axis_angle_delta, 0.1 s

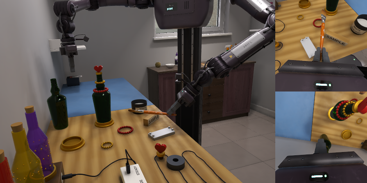R 477 -437 279, 0 1 -100, 52 85 0, 0. L 384 37 83, 30 -63 -72, -93 -35 -8, 7. Base. Camera 1203 327 429, -84 -47 -27, -47 88 -6

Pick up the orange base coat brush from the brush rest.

right position: 0.5 -0.1 0.4; rotation: 0.13 0.07 -0.99 0.5; gripper: 4.0
left position: -0.3 -0.2 0.7; rotation: -0.39 0.92 0.00 1.1; gripper: 0.0
base: 0.0 0.0 0.0
